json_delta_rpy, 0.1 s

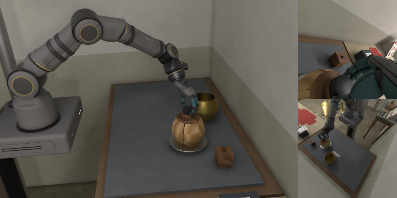R 595 38 169, 0 0 -100, 51 -86 -1, 36, tips 14 13 104, 18 62 105, 3 62 105. Base. Camera 425 -871 694, 2 89 -46, 100 -6 -5

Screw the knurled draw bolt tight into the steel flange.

{"arm": {"position": {"x": -0.5, "y": 0.1, "z": -0.1}, "rotation": {"roll": -0.1, "pitch": 0.1, "yaw": -8.6}, "grip": 0.26, "thumb": {"thumb_x": -0.7, "thumb_y": -3.5, "thumb_z": 1.6}, "index": {"index_x": -0.3, "index_y": 2.8, "index_z": 0.5}, "middle": {"middle_x": -0.1, "middle_y": 1.2, "middle_z": 0.5}}}
